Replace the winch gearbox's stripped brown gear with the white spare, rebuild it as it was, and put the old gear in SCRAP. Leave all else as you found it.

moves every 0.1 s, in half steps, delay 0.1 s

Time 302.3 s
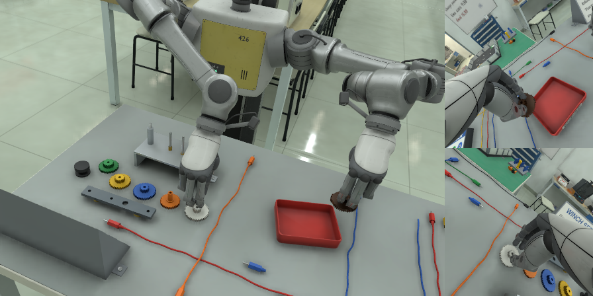C537 R502650398500600500464500407020t516532634i525569636m507569635r489544571e454568486 L578631388500600500537500593009t516464634i526438636m507439635r489454563e647601475

R497498502
R495498504
hold
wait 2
R497512500
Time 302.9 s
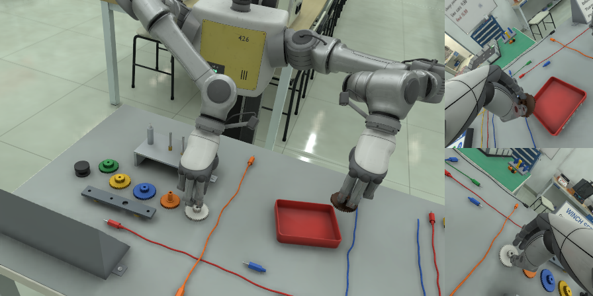C537 R501650398500600500464500407020t516532634i525569636m507569635r489544571e453568486 L578631388500600500537500593009t516464634i526438636m507439635r489454563e647601475

R495528497
R496536498
R497532500
R500518503
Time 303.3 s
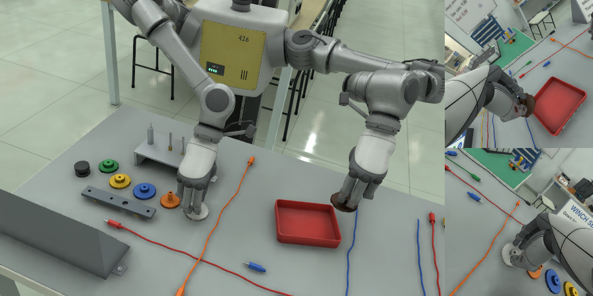C537 R501655397500600500464500407020t516532634i525569636m507569635r489544571e453571485 L578631388500600500537500593009t516464634i526438636m507439635r489454563e647601475

hold
hold
hold
Rt500501500i500497500m500498500
Rt501505500i500494500m500495500
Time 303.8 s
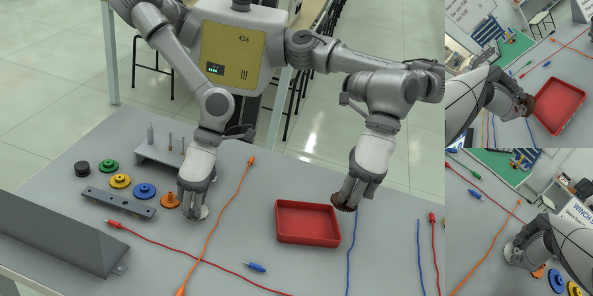C537 R501657398500600500464500407020t516532634i525569636m507569635r489544571e453572484 L578631388500600500537500593009t516464634i526438636m507439635r489454563e647601475

Ri500494500m500495500
Ri500494500m500495500
Rt500499500i500494500m500495500
Rt500501500i500498500m500499500
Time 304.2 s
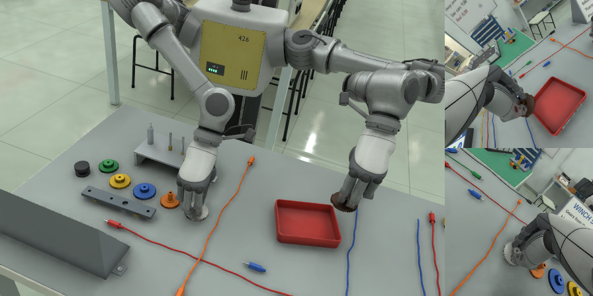C537 R501657398500600500464500407012t516536634i526563636m507564636r489544571e453572484 L578631388500600500537500593009t516464634i526438636m507439635r489454563e647601475

Rt501506498i500498498m500499498r500500499
Rt501508498r500500497
Rt501508498i499497499m500497499
R498494504r500500497
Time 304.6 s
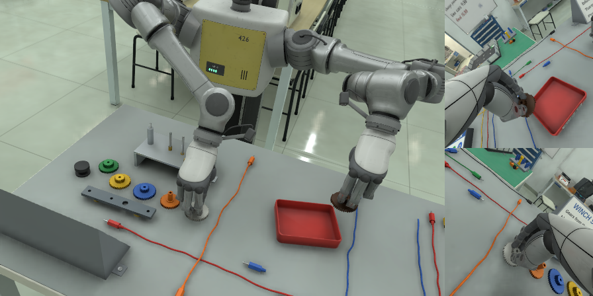C537 R501657398500600500464500407010t516536634i526561635m507564635r489544570e453572484 L578631388500600500537500593009t516464634i526438636m507439635r489454563e647601475

R498480504r500500497e510490503 Lt503493498m500501500
R498466501i499496499r500500497
R500456503r500501497
R498458504
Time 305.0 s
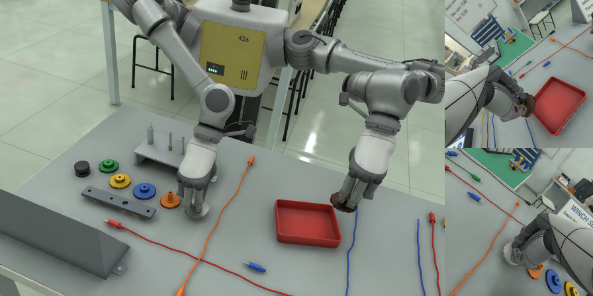C537 R501654398500600500464500407009t516537634i526561636m507563636r489544566e454570485 L578631388500600500537500593009t516463634i526437636m507439636r489454563e647601475

R497472502 Lt502493498m500502499
Lt502493498
R498498501 Lt503493498
Lt503493498
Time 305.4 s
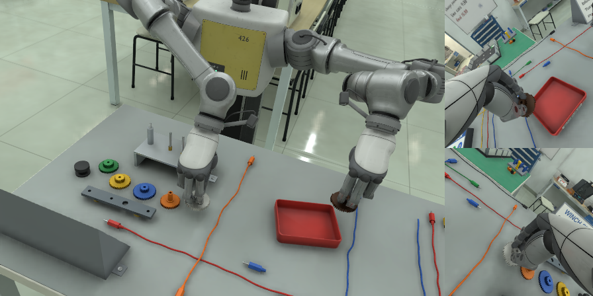C537 R501648398500600500464500407009t516537634i526561636m507563636r489545564e453567486 L578631388500600500537500593009t516463634i526437636m507439636r489454563e647601475

R498496504 Lt503493498
R496482508 Lt503494498
R495466517 Lt503494498
R489448537 Lt503493498
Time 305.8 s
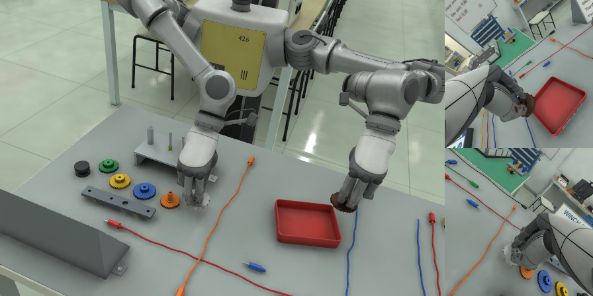C537 R500646398500600500464500407009t516537634i526561636m507563636r489545564e453567487 L578631388500600500537500593009t516463634i526437636m507439635r489454563e647601475

R483438559e475448536 Lt503493499
R477438574e465440546 Lt503493499
R475444584503500500500e460444550 Lt503493498
R471452589e455448553 Lt503493498
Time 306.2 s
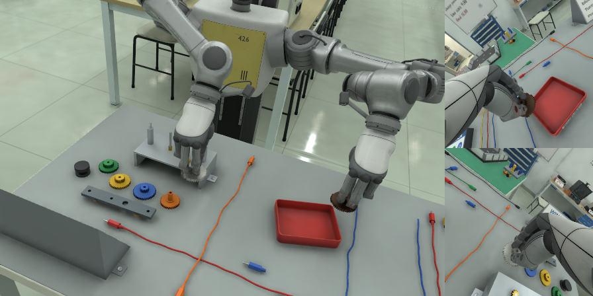C537 R497635410500600499463499407009t516537634i526561636m507563636r489545564e447556495 L578631388500600500537500593009t516463634i526437636m507439635r489454563e647601475

R469458593 Lt503493498
R471468595 Lt503494498
R472480591 Lt503494498
R480500562 Lt503494498
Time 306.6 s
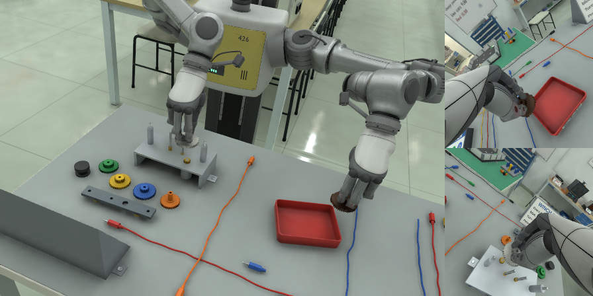C537 R491627429500600500463500407009t516537634i526561636m507563636r489545564e436545507 L578631388500600500537500593009t516463634i526437636m507439635r489454563e647601475

R488516533 Lt503493499
R496518514 Lt503493499
Lt503493499
Lt503493498
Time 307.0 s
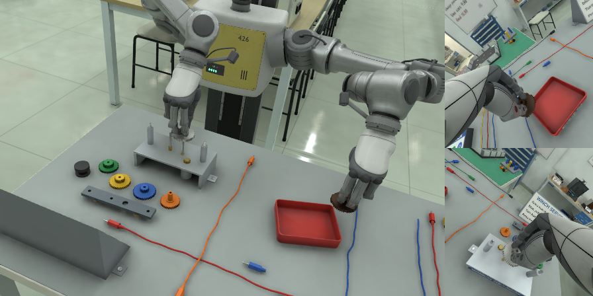C537 R489630435500600500463500407009t516537634i526561636m507563636r489545564e432544510 L578631388500600500537500593009t516463634i526437636m507439635r489454563e647601475

R498498504 Lt503493498
Lt503493498
R498502501 Lt503494498
R500504503 Lt503494498
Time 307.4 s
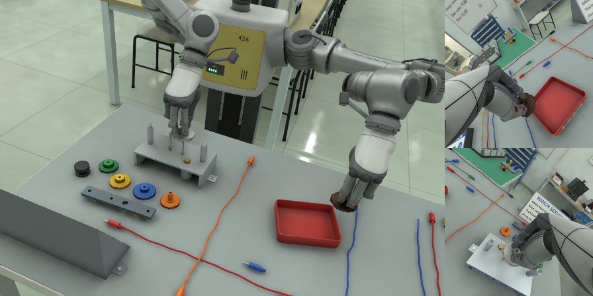C537 R489630435500600501463501407009t516537634i526561636m507563636r489545564e432544510 L578631388500600500537500593009t516463634i526437636m507439635r489454563e647601475

R498504504 Lt503494498
R497504502 Lt503493498
Lt503493498
R498504501 Lt503494499
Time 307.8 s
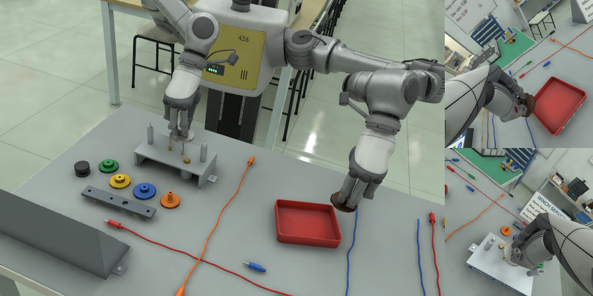C537 R489631435500600501463501407009t516537634i526561636m507563636r489545564e432545510 L578631388500600500537500593009t516463634i526437636m507439635r489454563e647601475

Lt503494499
R500502503 Lt503494499
Lt503493498
R498500504 Lt503493498
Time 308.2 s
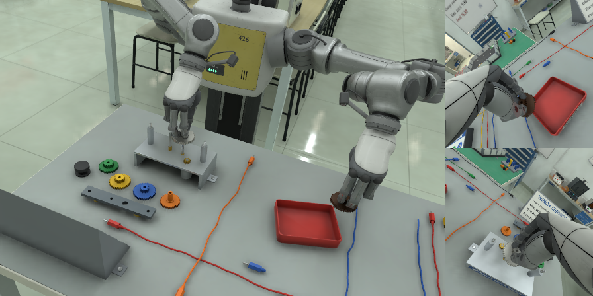C537 R489632435500600501463501407009t516537634i526561636m507563636r489545564e432545509 L578631388500600500537500593009t516463634i526437636m507439635r489454563e647601475

Re506498498 Lt503493498
Lt503494498
Lt503494498
R498500501 Lt503494498
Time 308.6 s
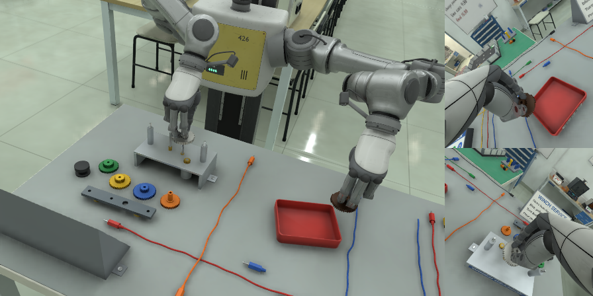C537 R489632435500600501463501407009t516537634i526561636m507563636r489545564e432545510 L578631388500600500537500593009t516463634i526437636m507439635r489454563e647601475

R498512501 Lt503494499
R500528503 Lt503494499
R498538504 Lt503494499m500502499
R498544504 Lt503493498
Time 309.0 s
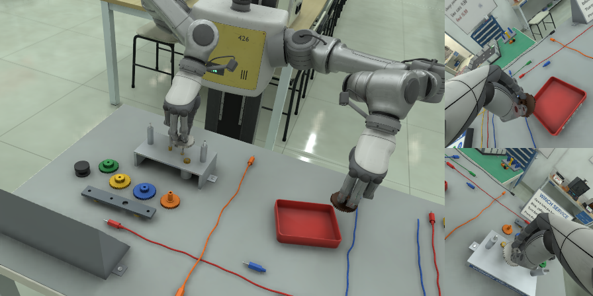C537 R489636435500600501463501407009t516537634i526561636m507563636r489545564e432546508 L578631388500600500537500593009t516463634i526437636m507439635r489454563e647601475

R497540502 Lt503493498
R500534503 Lt503493498
R500520503t500505499 Lt503494498
Lt503494498
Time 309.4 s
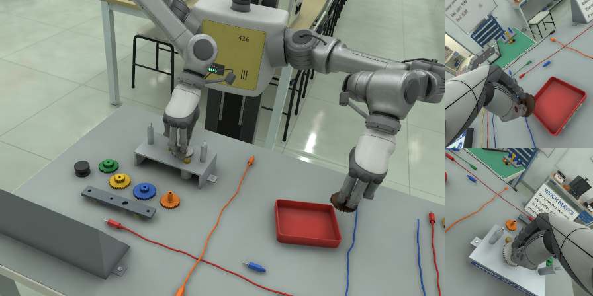C537 R489644435500600501464501407009t516537634i526561636m507563636r489545564e432550504 L578631388500600500537500593009t516463634i526437636m507439635r489454563e647601475

Lt503494498
Lt503494499
Rt500505499i500497499 Lt503494499
Rt500502500i500499500m500499500 Lt503494499
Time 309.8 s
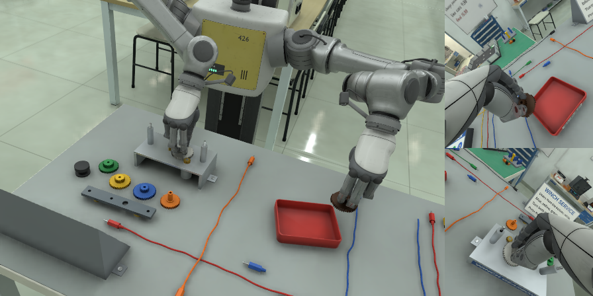C537 R489644435500600501463501407010t516536634i526561636m507563636r489545564e432551504 L578631388500600500537500593009t516464634i526437636m507439635r489454563e647601475

R497498502t500499500i500501500m500501500 Lt503493498
Re507498499 Lt503493498
R500494503t500499500i500501500m500501500 Lt503493498
R500480503t500499500i500501500m500501500 Lt503494498
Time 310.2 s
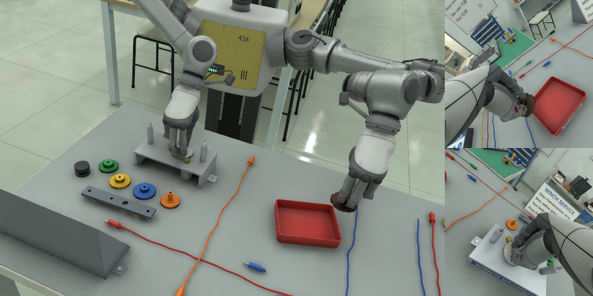C537 R489644435500600501463501407012t516535635i526562636m507564636r489545564e432551504 L578631388500600500537500593009t516463634i526437636m507439635r489454563e647601475

R500464503t500497500i499503500m500504500 Lt503494498
R497450502t499496500i499507500m500506500r500499502 Lt503494499
R497444502t500497500m500504500r500499505 Lt503494499
R492444493t500499500r500499505 Lt503494499
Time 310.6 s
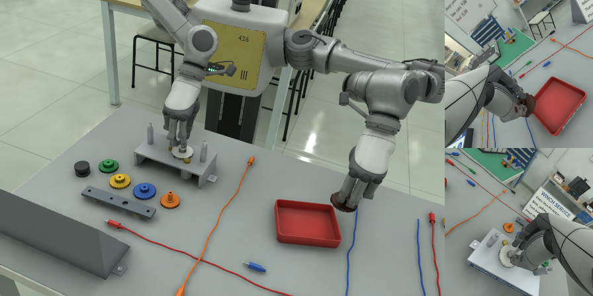C537 R489637435500600501463501407020t515532635i525567636m507569636r489544565e432548507 L578631388500600500537500593009t516464634i526437636m507439635r489454563e647601475

R482454481i501501500r500500504 Lt503493498
R462482459i501500499r500500503e492508496 Lt503493498
R443512438e485528481 Lt503494498
R434536427e482544468 Lt503494498
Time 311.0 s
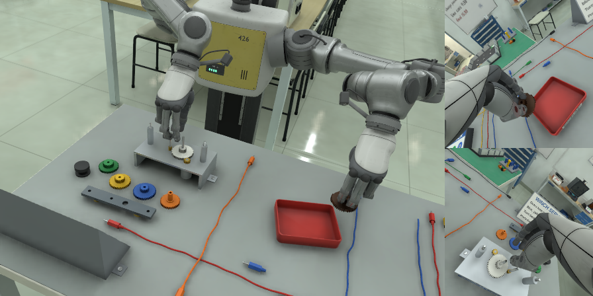C537 R484630429500600501463501407022t515531635i526569636m507570636r489543571e430545510 L578631388500600500537500593009t516463634i526437636m507439635r489454563e647601475

R437550430e481552464 Lt503494498
R444564439e485556461 Lt503494499
R454570452 Lt503494499
R471562470 Lt503494499
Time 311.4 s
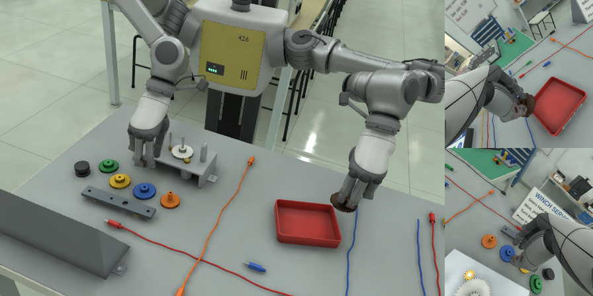C537 R472641414500600502463501407022t515531635i526569635m507570636r489543571e427555503 L578631388500600500537500593009t516464634i526437636m507439635r489454563e647601475

R484548487 Lt503494498
R495526497 Lt503494498
R498510501 Lt503494498
Lt503494499
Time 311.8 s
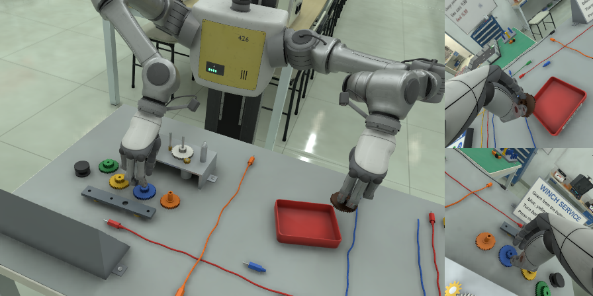C537 R469650411500600501463501407022t515531635i526569635m507570636r489543571e425562499 L578631388500600500537500593009t516463634i526437636m507439635r489454563e647601475

Lt503494499
R498500504 Lt503494499
R497512502 Lt503494498
R498526501497500500500 Lt503494498
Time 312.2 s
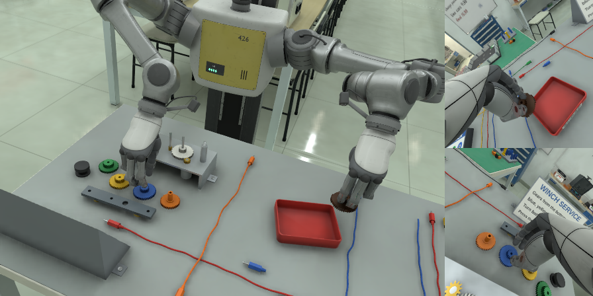C537 R469650411500600501463501407022t515531635i526569635m507570636r489543571e425562499 L578631388500600500537500593009t516464634i526437636m507439635r489454563e647601475

R498534501e503522485 Lt503494498
R498534501 Lt503494499
R498520501 Lt503494499
Lt503494499
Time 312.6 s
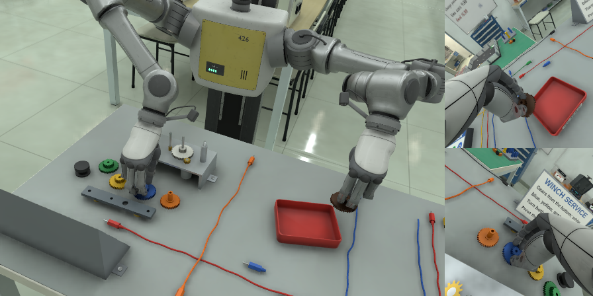C537 R469657411500600500463500407022t515531635i526569635m507570636r489543571e425566497 L578631388500600500537500593009t516464634i526437636m507439635r489454563e647601475

Lt503494498
Lt503494498
Rt500503500i500499500m500497500 Lt503494498
Rt501506500i500496500m500494500 Lt503494499
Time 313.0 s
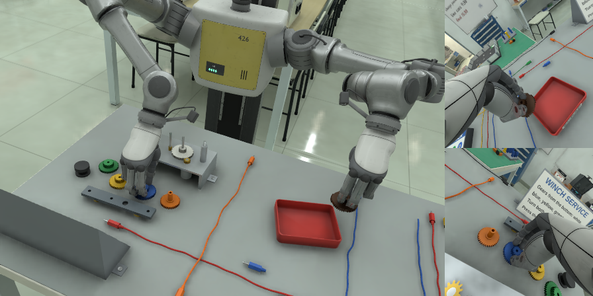C537 R469657411500600500463500407022t515531635i526569635m507570636r489543571e425566497 L578631388500600500537500593009t516463634i526437636m507439635r489454563e647601475

Lt503494499
Rt501506499i500495500m500494499 Lt503494499
Rt500501499i500495500m500499499 Lt503494498
R500500503i500495500 Lt503494498
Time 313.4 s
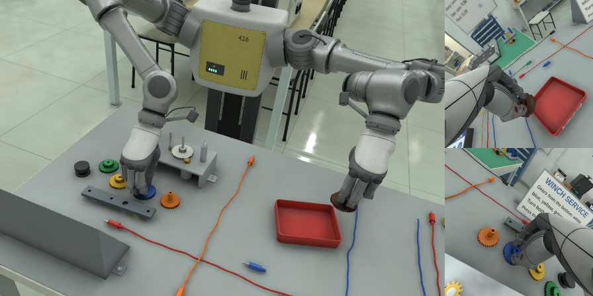C537 R469657411500600500463500407014t516535635i526565635m507565636r489543571e425566497 L578631388500600500537500593009t516464634i526437636m507439635r489454563e647601475

Rt501505499i499499500m500497499 Lt503494498
R498498504t501508498i499499499m500495498r500500497 Lt503494499
Rt501509498m500496499 Lt503494499
Rt501507499r500500497 Lt503494499
